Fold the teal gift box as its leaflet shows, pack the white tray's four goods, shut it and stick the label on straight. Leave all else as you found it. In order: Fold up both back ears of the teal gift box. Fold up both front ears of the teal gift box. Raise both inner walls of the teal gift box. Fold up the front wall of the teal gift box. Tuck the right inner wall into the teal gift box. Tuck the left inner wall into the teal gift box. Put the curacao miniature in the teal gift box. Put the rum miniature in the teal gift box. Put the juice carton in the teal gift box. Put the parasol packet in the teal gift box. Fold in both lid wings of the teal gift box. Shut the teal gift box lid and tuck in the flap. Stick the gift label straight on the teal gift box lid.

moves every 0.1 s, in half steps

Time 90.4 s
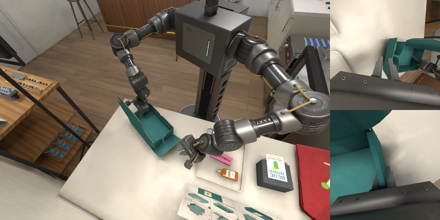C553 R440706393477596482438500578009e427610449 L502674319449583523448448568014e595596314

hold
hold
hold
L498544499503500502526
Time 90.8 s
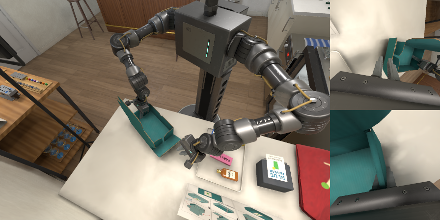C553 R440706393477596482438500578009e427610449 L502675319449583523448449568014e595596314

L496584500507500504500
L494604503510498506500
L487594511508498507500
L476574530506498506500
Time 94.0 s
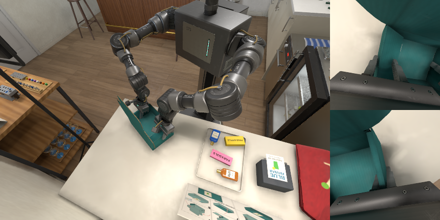C553 R440706393477596482438500578009e427610449 L477694351477597488438495578040e538595328

L493550492484500491500
L493554489491500499500
L491552488493500505500
L493536489494500506500
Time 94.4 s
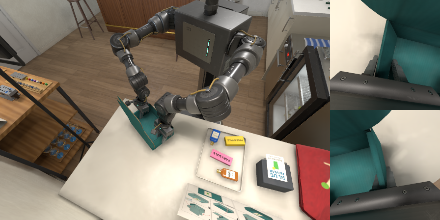C553 R440706393477596482438500579009e427609449 L475704349477595481438500578040e531601332

L494516494
hold
hold
L502502492500498500493
L504502489
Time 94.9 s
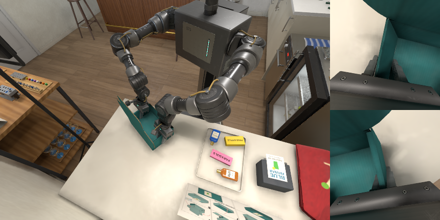C553 R440706393477596482438500579009e427609449 L475705349476595481438500578040e532603332

L508502486
L509502484500500500493
L510502483
L509502484499500502493
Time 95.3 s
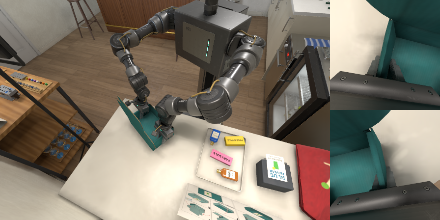C553 R440706393478596482438500578009e427609449 L476705348477595482438500578030e533603331

hold
L505502491497502501493
hold
L501500494499502502493
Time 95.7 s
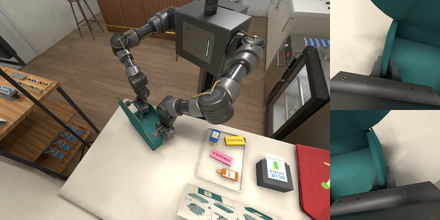C553 R440706392478596482438500578009e427609449 L477705347476595481438500578019e534603330

L501500494500500500500
L499500497500500500494
hold
L498500499500500500496
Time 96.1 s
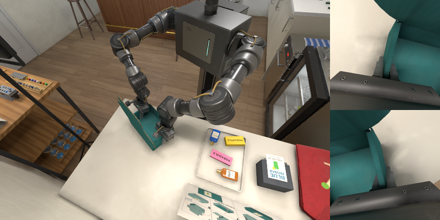C553 R440706393478596482438500579009e427610449 L477705346476595481438500578011e534603330

R498502499500500500500
hold
hold
L499500502500500500497
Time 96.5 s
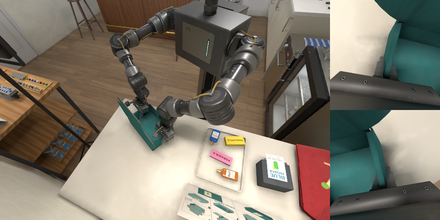C553 R440706393478596483438500578009e427609449 L477705345476595481438500578009e534602330

hold
hold
R500502500
hold
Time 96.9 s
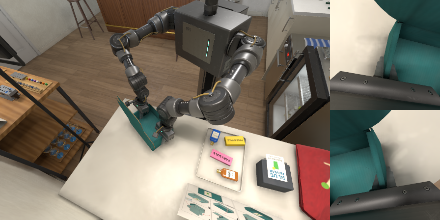C553 R440706393478596482438500578009e427609449 L477705345476595481438500578008e534602330

hold
L499510502
L500520500
L500528500
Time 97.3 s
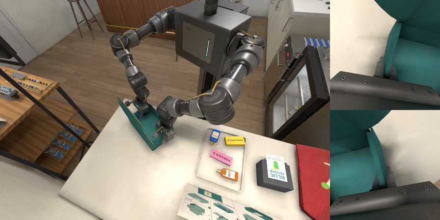C553 R440706393478596483438500579009e427609449 L477705345476595481438500578008e534603330

L500536500499498502500
L501544498
L501552498
hold
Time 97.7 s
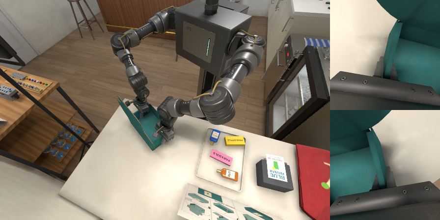C553 R440706393478596483439500579009e427610449 L477705345475595480438500578009e534604330

L501550498501498498508
L501548498
hold
L498540496497500505508
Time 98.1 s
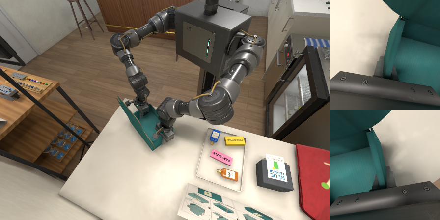C553 R440706393478596483439500579009e427610449 L478707346479596483438500578010e534604330

L498538496
hold
hold
R499502497499498502521 L498520499496500507540
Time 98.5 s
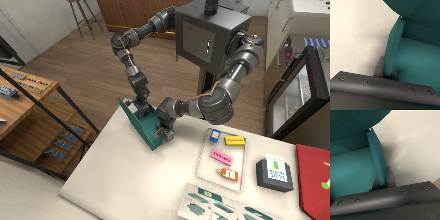C553 R440706393478596483439500579009e427610449 L477707346479596483438500578010e534605330

R500502500 L497504501496500507540
L497500501494500506534
R499500502 L497500501
R501490503 L501492503
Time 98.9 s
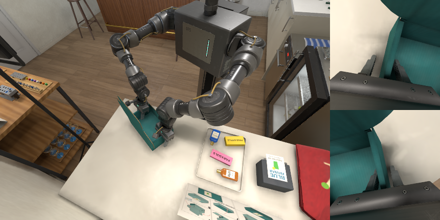C553 R440706393478596483438500579030e427609449 L477706346477596482438500578054e534604330

R502482504 L502484504
R502484501 L502484501
hold
hold
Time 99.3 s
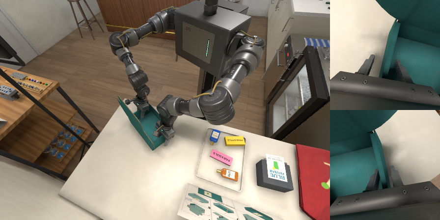C553 R441703394478596482438500579030e426607450 L478704347476595481438500578058e534602330

hold
hold
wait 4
R502498504 L502500501
hold
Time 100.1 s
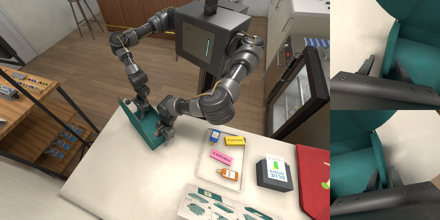C553 R441704393478596482438500579030e426607450 L478704347476595481438500578058e534602330

hold
hold
R500498500 L500498500
R500492500e497492501 L500492500e500488500
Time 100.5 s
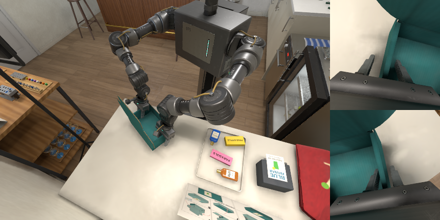C553 R441703394478596482438500578030e426607450 L478703347476595481438500578058e535602330

R500478500e499476502 L502478501e500474500
R501462503e500462500 L502462501e500460500
R501450503e500450500 L502450501e501452498
R502442501e499444502 L502442501e503444499
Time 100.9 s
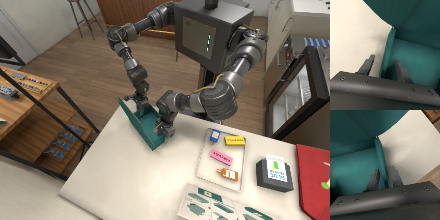C553 R441696394478596482438500578030e426600450 L478697347476595481438500578058e535595330

R500440500e499442502 L500440500e503442499
R500446500e499448502 L500446500e500448500
R500450500e500452500 L499450502e500450500
R500454500e500454500 L499454502e500452500
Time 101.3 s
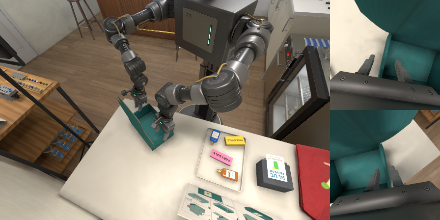C553 R441683394478596482438500579030e426589450 L478684347476595481438500578058e535584330

R500454500e500452500 L500454500e500452500
R500454500e500452500 L500452500e501452498
R502458501e500456500 L500458500e500456500
R502468501e501466498 L500470500e500466500
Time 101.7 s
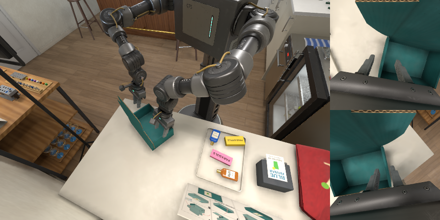C553 R441674394478596482438500578030e426579450 L478675347476595481438500578058e535574330

Re500482500 L500486500e499484502
Le499492502
hold
hold
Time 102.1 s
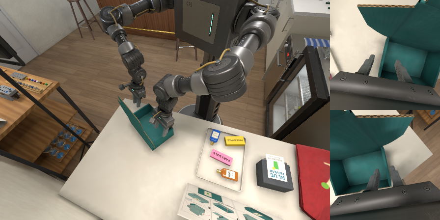C553 R441674394478596482438500578030e426577450 L478674347476595481438500578058e534572330

hold
R489482515498486499500 L532504472503494499500
R475466527498472496500 L562510444505490496500
R469458533498464496500 L580514429506488494500
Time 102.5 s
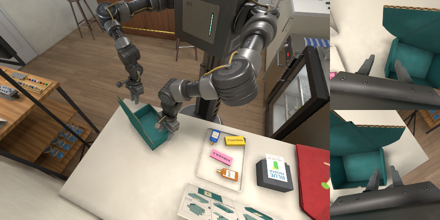C553 R438669397481596479429502570030e422575455 L486675339479596482434500575058e540572326

R469460533498464496500 L580514433507488492500
R468460535498462496500 L588516442507486492500
R470460536498464496500 L590518460506486494500
R469460538499464497500e481482545 L596520481505486496500e582524473
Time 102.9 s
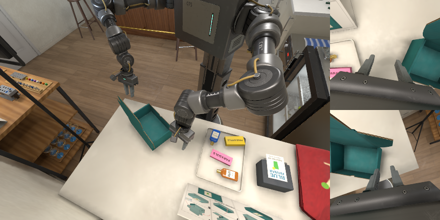C553 R432661404490596474413504550030e415569470 L503679329485598484427500569058e556574319

R470460536499464497500e477466568 L597520500502484497500
R471460534498464496500 L592520521501484498500
R469458538496462495500 L588520535500486500500
R469460538498462496500 L585518544500488500500
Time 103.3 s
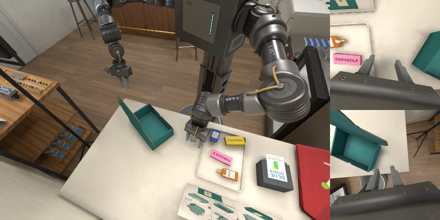C553 R426653412499596471404507525030e410562484 L522683333487598483421500561058e570578315

R471464534498466496500 L583518548500488500500e552532493
R481476521499480497500 L581518547501488498500e548538497
L582520545501486498500e542536499
R501498498 L583520543500486500500e537528500
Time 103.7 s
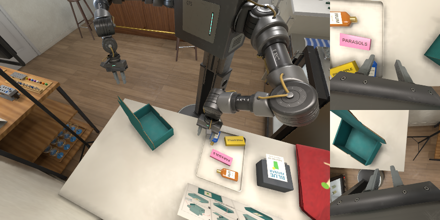C553 R423649416504595470401508513030e409560492 L539687343489598483415500553058e580585315

R501500498500500500500 L586522547500486500500e542538503
L585520549500488500500e547544506
L578516545500488500500e544540507
L550510529
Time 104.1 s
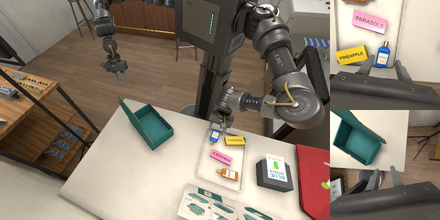C553 R423649416504595470401508513030e409560492 L555690352490598481411499546058e589593316

hold
L502502501
hold
hold
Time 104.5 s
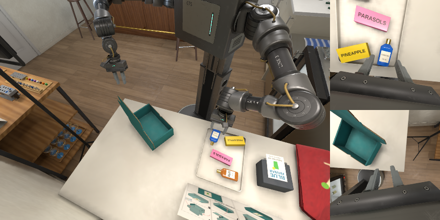C553 R422649415504595470401508513030e409560492 L556691353490598482411500545058e590594316

R502500501 L500526500500502500503
L500552500
L501562498
L499550497500502500500
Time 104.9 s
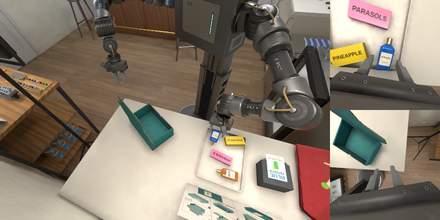C553 R423649415504595470401508513030e409560492 L556700352490598482411500546061e593600317

L500540500
L499532502
L499518502
hold
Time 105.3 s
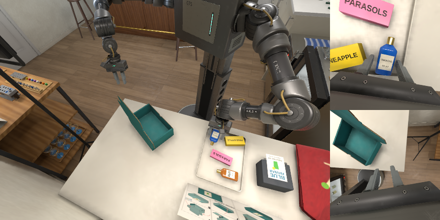C553 R423649416504595470401508513030e409560492 L556706352490598482412500547061e594604319

hold
hold
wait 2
L499498502
hold
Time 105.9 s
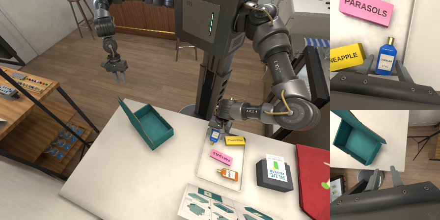C553 R423649416504595470401508513030e409560492 L556705353490598482412500547061e595604319

hold
hold
L500502500500500500497
L500502500500500500496
hold
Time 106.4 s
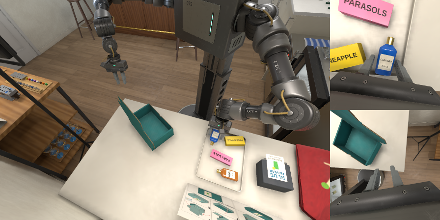C553 R423649416504595470401508513030e409560492 L556706352490598482412500547057e594604319

L500500500500500500497
hold
L502500501500500500497
hold
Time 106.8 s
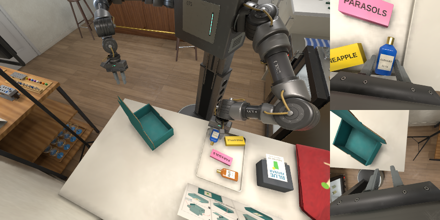C553 R423649415504595470401508513030e409560492 L556706353490598482412500547051e594604319

L500500500500500500497
hold
L500500500500500500497
hold
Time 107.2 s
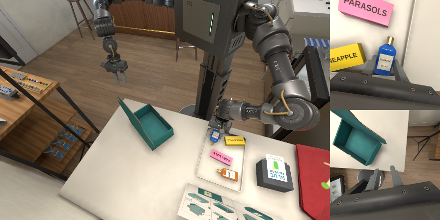C553 R423649416504595470401508513030e409560492 L556706352490598482412500547045e594604319

L500500500500500500497
hold
L500484500
L500454500500500500496
L500424500500500500508e479448484
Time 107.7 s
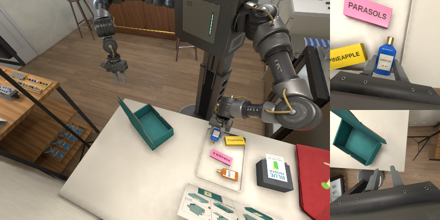C553 R423649415504595470401508513030e409560492 L556700352490598482412500547045e594602318

L500406500
L486408504
L464422510501504498500
L435448516498508499500
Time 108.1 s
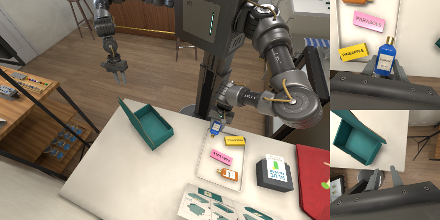C553 R423649416504595470401508513030e409560492 L552683354490598482413499548045e585590315

L409474522498512499500
L393494526500514500500
L387498527500514500500e385490528
L388498530500514500500e393490530
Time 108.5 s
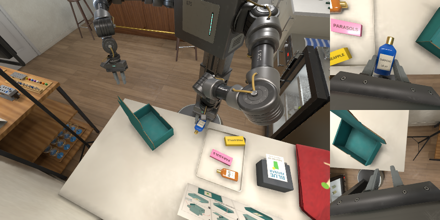C553 R423649415504595470401508513030e409560492 L530681359488598483418500557045e560587319

L388498530500514500500e401492535
L389500528500514500500e416494534
L387498527501514503500e424496539
L390498527501514503500e431496539
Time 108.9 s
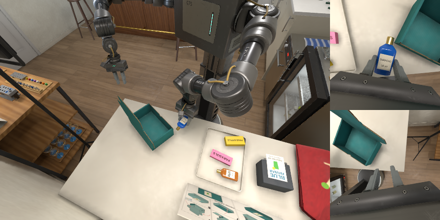C553 R423649416504595470401508513030e409560492 L507681365487598484423500564045e542585326

L390498527500514500500
L392498528500514500500
L388498530499514502500
L391498529499514502500
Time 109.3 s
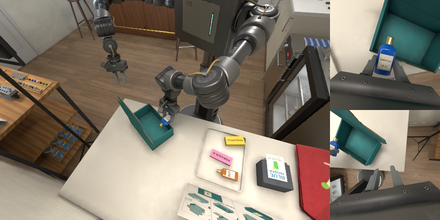C553 R423649415504595470401508513030e409560492 L485681370485598485430500572045e528585335

L390498527499514502500
L393498529502514501500
L397500535502512501500
L409502547499508502500e440500572
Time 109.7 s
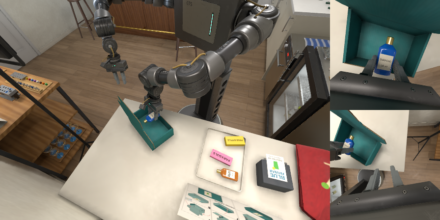C553 R423649415504595470401508513030e409560492 L463681377485598488437500578045e516586347

L425506558
L448506551499502502500
L477504528
hold
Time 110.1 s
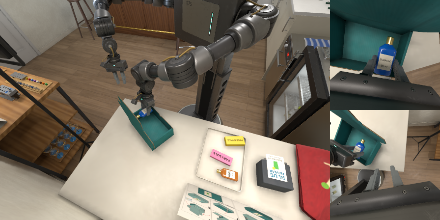C553 R422649416504595470401508513030e409560492 L454682386484598487438500578045e507587359

hold
hold
hold
L499528502
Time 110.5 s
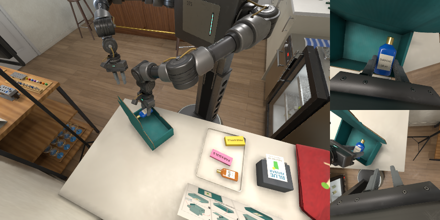C553 R423649415504595470401508513030e409560492 L455683385484598487438500578045e507587359

L500558500
L503576499
L501572498
L502566501
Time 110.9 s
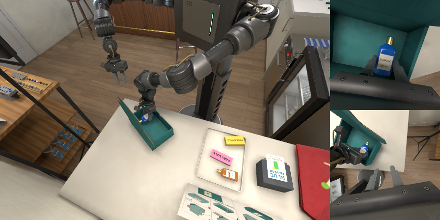C553 R423649415504595470401508513030e409560492 L455698385484598487438500578045e508597362

L502556501
L502542501
L500530500
L500514500
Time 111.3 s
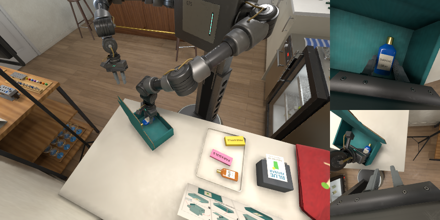C553 R423649416504595470401508513030e409560492 L455706385484598487438500578045e508603365

hold
L500500500
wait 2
L500500500500500500510
L500500500500500500508
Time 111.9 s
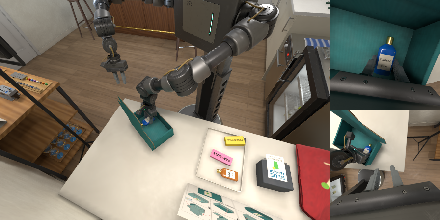C553 R423649416504595470401508513030e409560492 L455706385484598487438500578045e508604365

hold
hold
L500482500
L502452501
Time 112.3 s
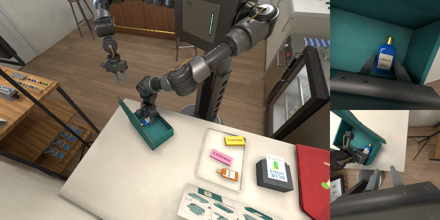C553 R423649416504595470401508513030e409560492 L455704385484598487438500578053e508603365

L501420498
L500400500e494426474
L511404485500504500500
L530424464500510500500
